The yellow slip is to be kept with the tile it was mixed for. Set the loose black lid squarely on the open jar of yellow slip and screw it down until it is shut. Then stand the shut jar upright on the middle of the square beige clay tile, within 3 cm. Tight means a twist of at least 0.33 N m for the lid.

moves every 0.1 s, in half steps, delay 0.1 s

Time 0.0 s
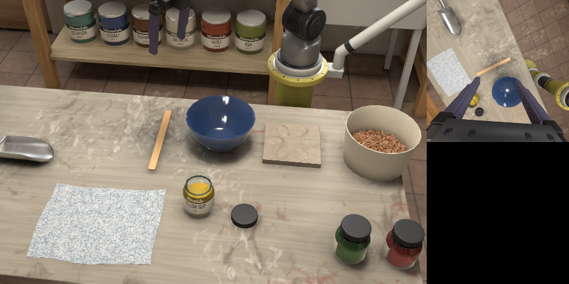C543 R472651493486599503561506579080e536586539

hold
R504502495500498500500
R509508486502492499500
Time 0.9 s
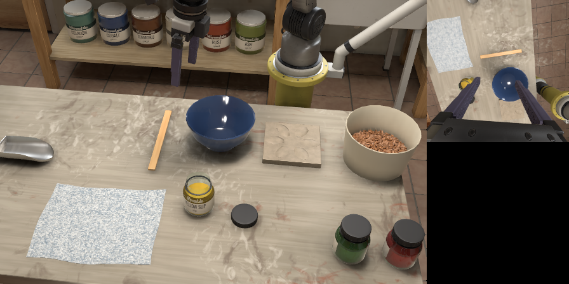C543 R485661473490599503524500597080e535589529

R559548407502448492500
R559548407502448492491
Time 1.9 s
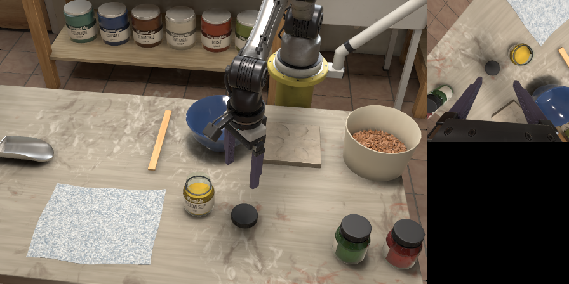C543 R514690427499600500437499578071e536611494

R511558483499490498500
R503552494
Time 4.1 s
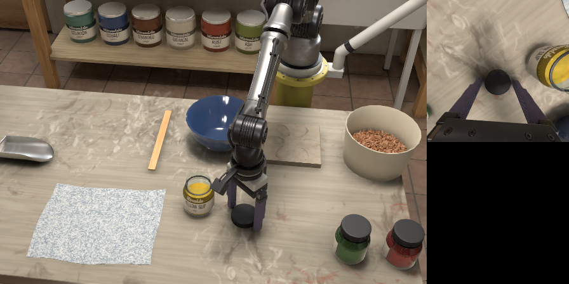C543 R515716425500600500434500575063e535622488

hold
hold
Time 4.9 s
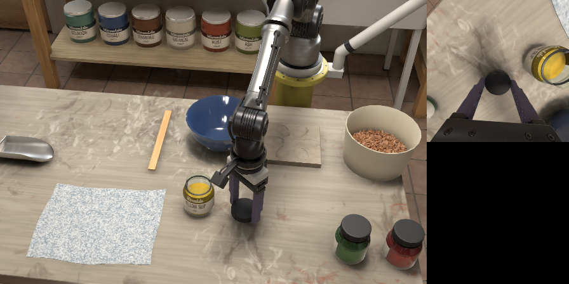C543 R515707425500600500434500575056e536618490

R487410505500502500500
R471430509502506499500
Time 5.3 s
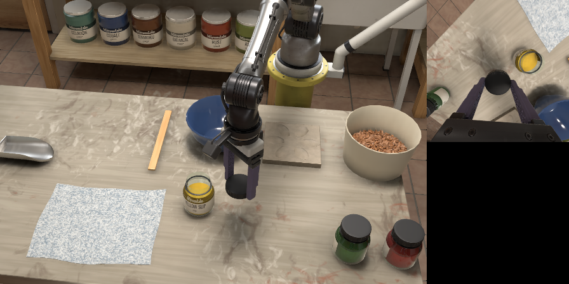C543 R509692427500600500437500578056e533613494

R419498528500518500500
R421502527501516502500
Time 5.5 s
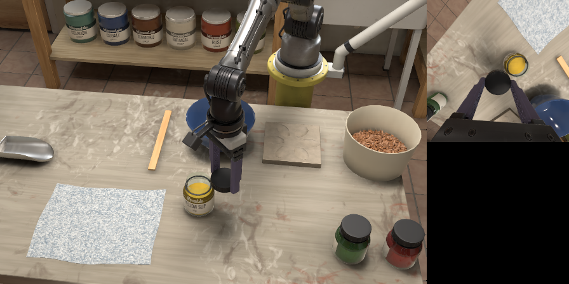C543 R500692430501600500443501582056e529613495

R440500519501512502500
R461500512500508500500
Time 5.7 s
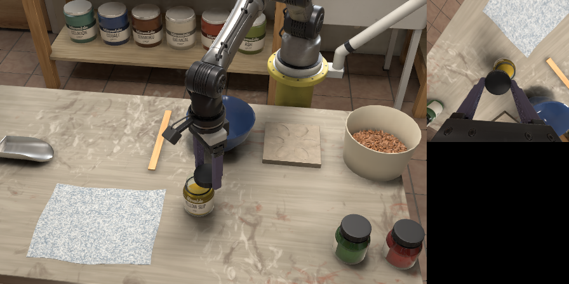C543 R493692433500600500447500585056e525614496

R480500506
R495500503501502502500
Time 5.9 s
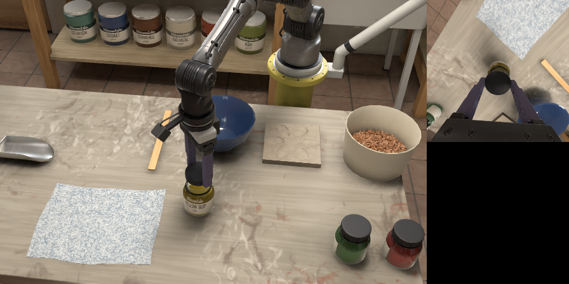C543 R490692433500600500448500586056e524614496

R500500500
R502500499500500500500
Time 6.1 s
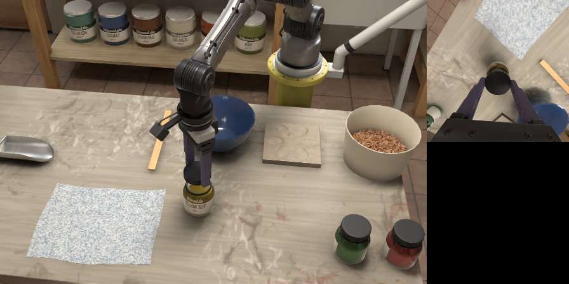C543 R490691434500600500449499586056e524614496

hold
R503504501
R503508501
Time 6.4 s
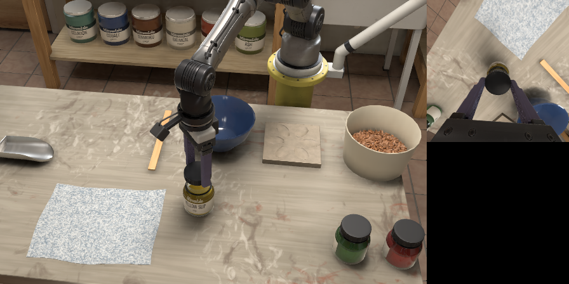C543 R490692433500600500449500586056e524614496

R503514501
R501520502
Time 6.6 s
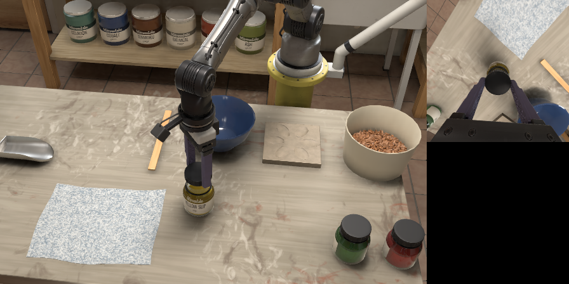C543 R490693434500600500449500586056e524615496

R500522500499500498500
R500522500
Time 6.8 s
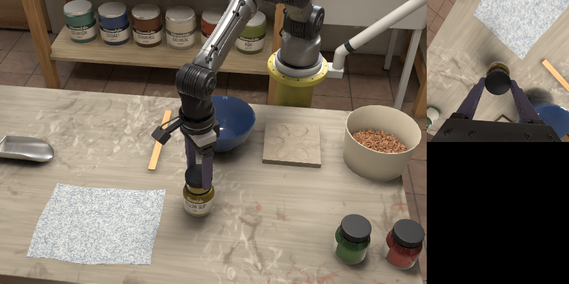C543 R491695434500600500449500586056e524615496

R500518500
R500510500
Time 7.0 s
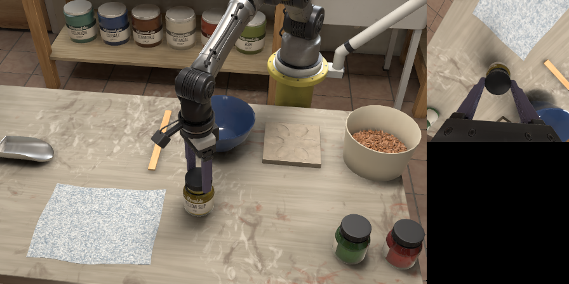C543 R491698434501600500449500586056e524616496

R500506500
hold
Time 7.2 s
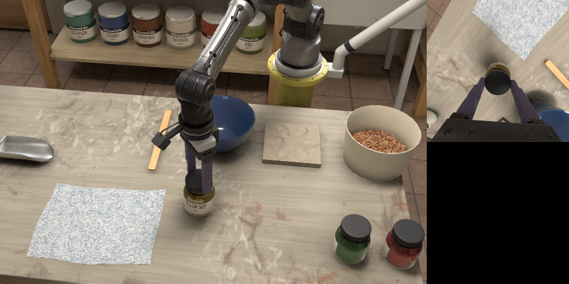C543 R491698434500600500449500586056e524616496

hold
R501510502500506500500
R502514504500516500500
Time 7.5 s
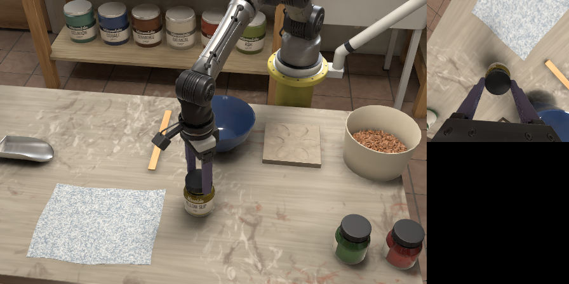C543 R491698434500600500450500587056e524616496

R503520505502526499500
R504526507504534498500
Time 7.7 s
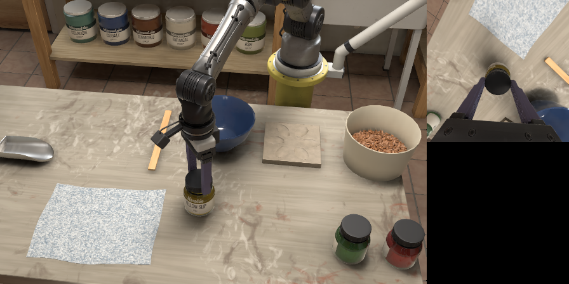C543 R491698434500600500459500591056e524616496

R505530509504548498500
R505534509504568498500
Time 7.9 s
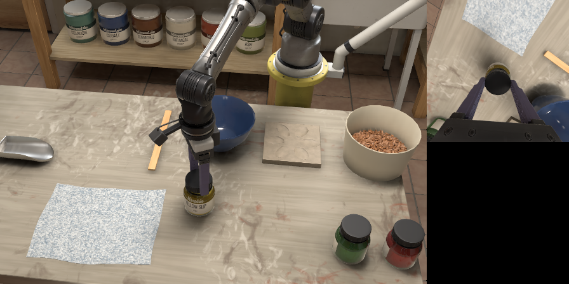C543 R491698434500600499474501597056e524615496

R505536509504580498500
R505538509504584498500
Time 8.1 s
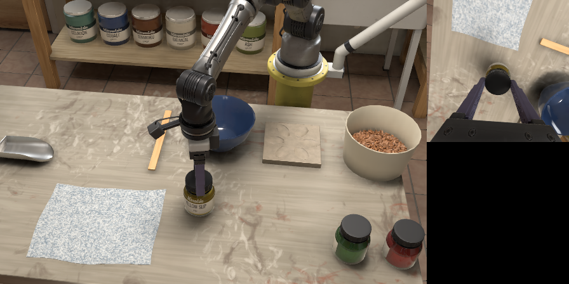C543 R491698434500600499504501600056e524615496

R505538509505584497500
R505540509505584497500
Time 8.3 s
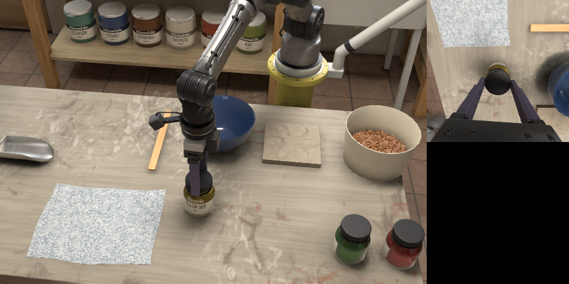C543 R491698434500600499535501594056e524616496

R506540511505584497500
R506540511505584497500
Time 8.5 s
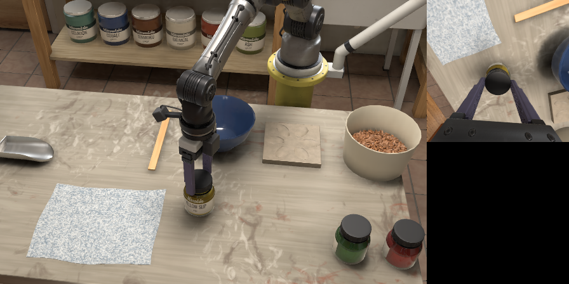C543 R491698433500600499562501578056e524616496

R506540511504584495500
R506540511504584495500
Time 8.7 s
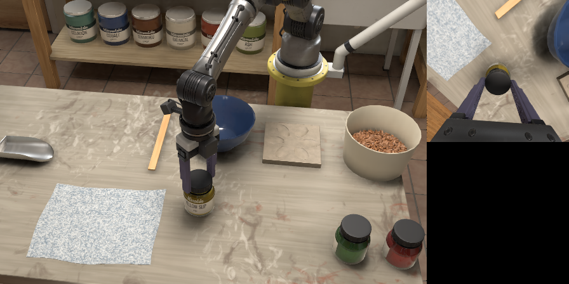C543 R490698433500600499583501556056e524616496

R506540511505584497500
R506540511505584497500
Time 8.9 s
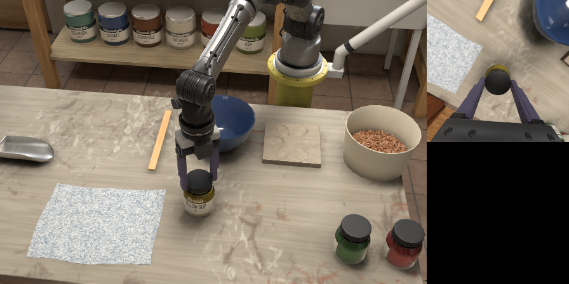C543 R490698433499600499596501527056e524615496

R506540511505586497500
R506540511504586495500
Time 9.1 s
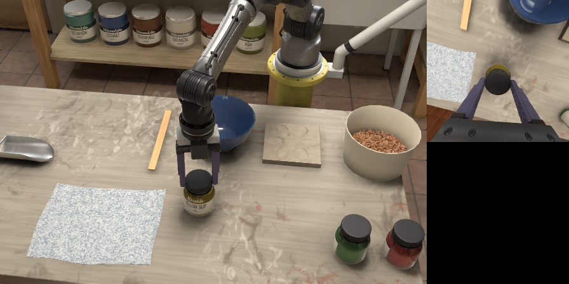C543 R490698433499600499600501495056e524615496

R506540511504584495500
R508540511506584494500
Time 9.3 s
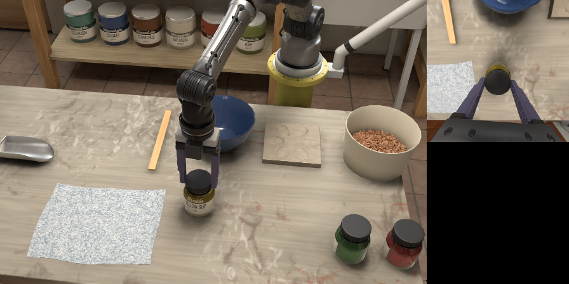C543 R490698433499600498594500465056e524615496

R508540511506584494500
R508540511504584495500
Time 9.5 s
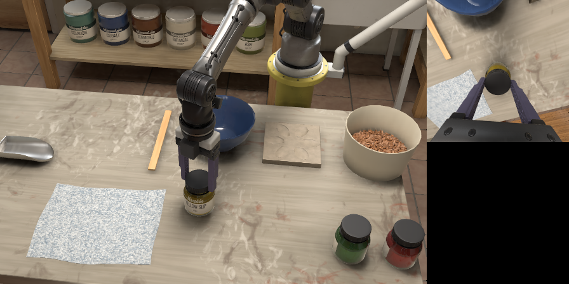C543 R490698433499600499578500437056e524615496

R507542510504584495500
R507540510506584494500
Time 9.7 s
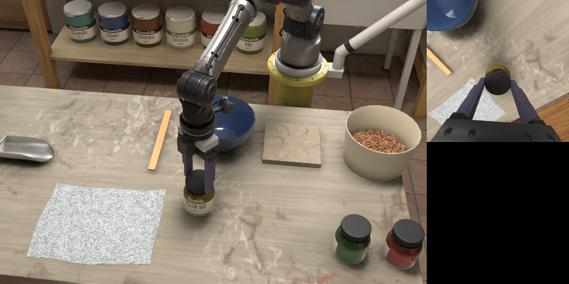C543 R490698433499600499555500416056e524615496

R507540510506584494500
R507540510504560495500
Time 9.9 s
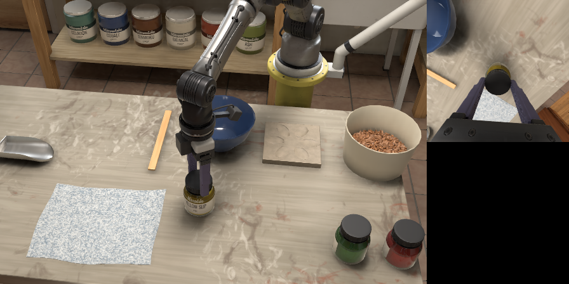C543 R490698434499600499526500404056e524616496

R507540510504526495500
hold
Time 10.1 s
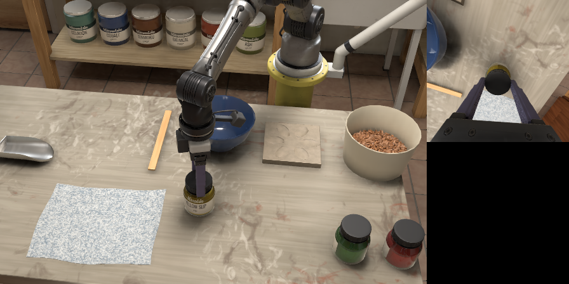C543 R490698434499600499516499401056e524616496

hold
R508546511504516495500
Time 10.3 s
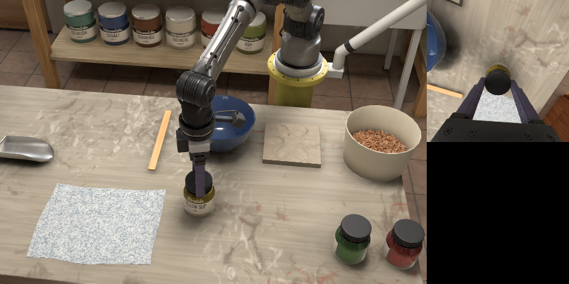C543 R490698434499600499515499401056e524616496

R509552513506538494500
R509552513506568494500
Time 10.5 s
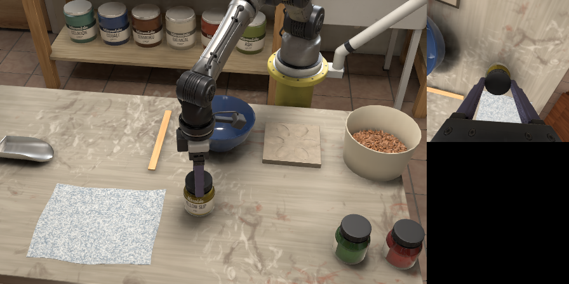C543 R490699434500600499502499400056e524616496

R509552513507594496500
R509552513509606495500
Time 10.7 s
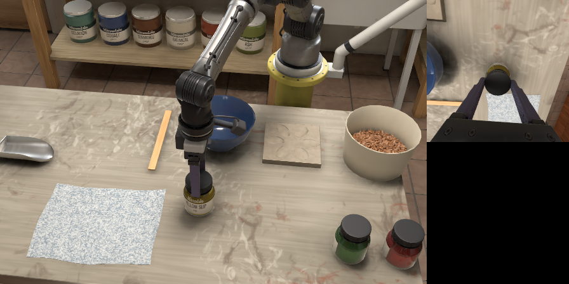C543 R490699434500600499468499405056e524616496

R509550513509606495500
R509550513507598496500
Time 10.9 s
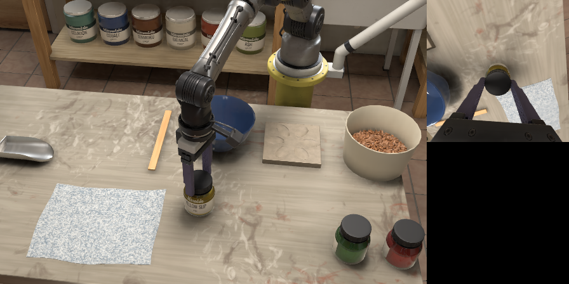C543 R490699434500600499434500425056e523616496

R508550511507586496500
R508548511507574496500
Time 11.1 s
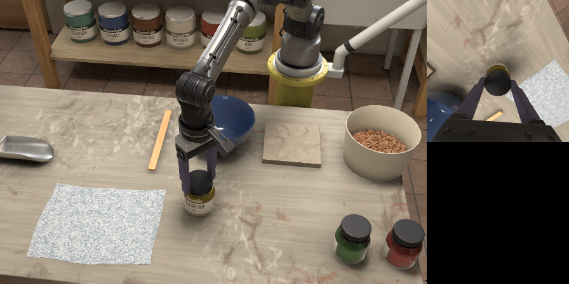C543 R491700434500600499414500449056e523616496

R507542510507564496500
R506540511507556496500
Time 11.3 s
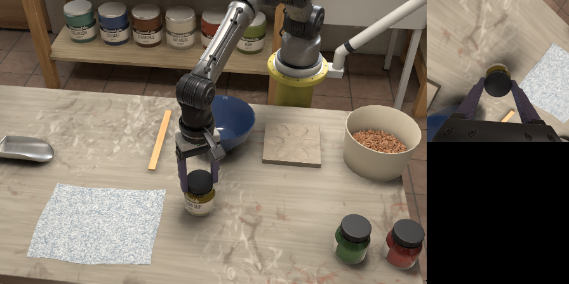C543 R491700434501600499404501471057e523616496

R505538509505546497500
R505536509506536499500
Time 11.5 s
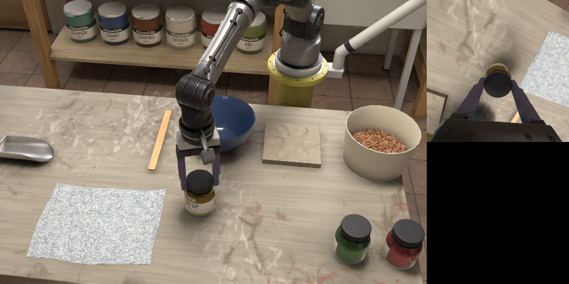C543 R491701434501600499401501487056e523616495

R506536511505528497500
R505536509505518497500
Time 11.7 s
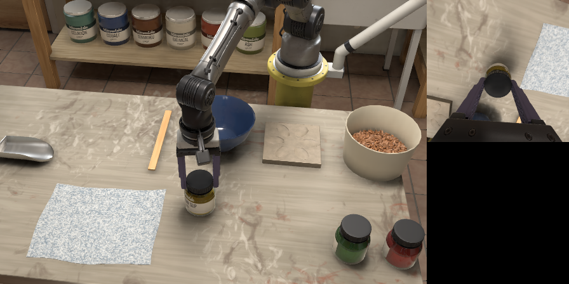C543 R491701434501600499400501497056e523616496

R505536509505512497500
hold
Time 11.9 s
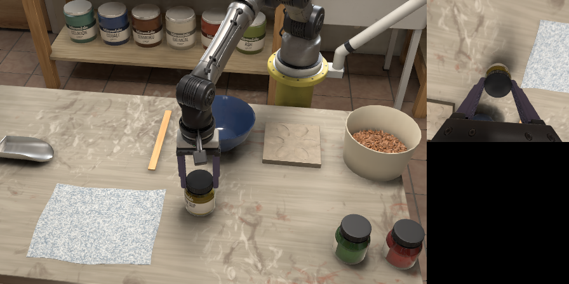C543 R491701434501600499400501501056e523616495

hold
R501518506504502500500
R499502503504502500510
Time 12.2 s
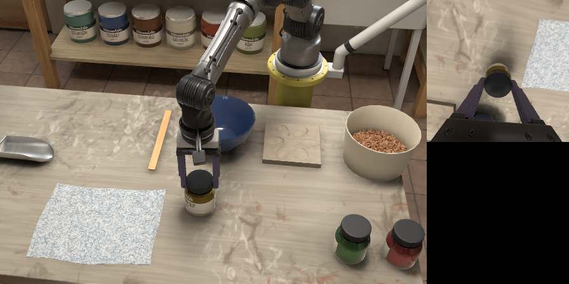C543 R491701434501600500400501502056e523616495

R499500503
R498498501
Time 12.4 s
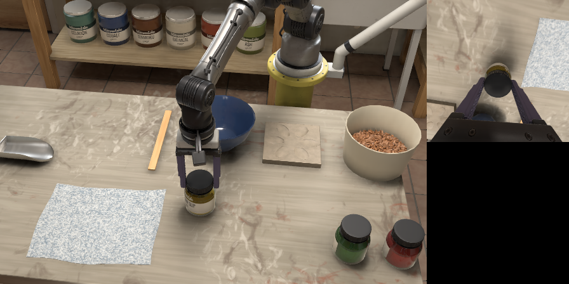C543 R491701434501600501400501502066e523617495

R500498500
R500496500501498502500
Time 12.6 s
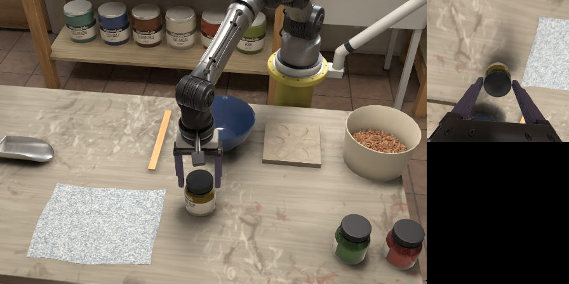C543 R491701434501600501400501502066e523617495

R500486500500488500500
R501474497500472500500
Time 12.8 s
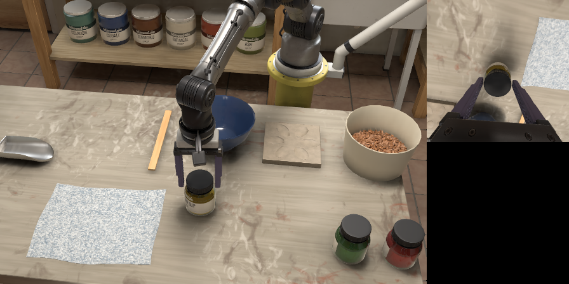C543 R491699434501600501400501498066e523616495

R499470498500452500500
R502472499500434500473
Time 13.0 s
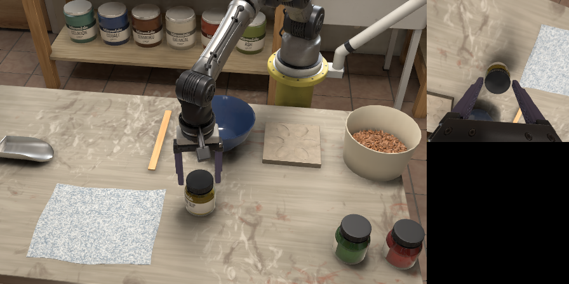C543 R491696434500600502402501481066e524616495

R499482498499424498500
R499492498499426498500
